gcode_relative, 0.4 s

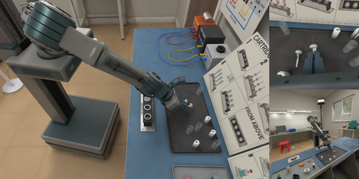R 712 -122 45, 68 20 -71, 34 -94 7, 3. Base. Camera 617 -579 652, -18 63 -76, 97 22 -4

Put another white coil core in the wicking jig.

G91 G1 X-20.8 Y-7.6 Z23.0 A-17.5 B-4.4 C24.9 S0.2
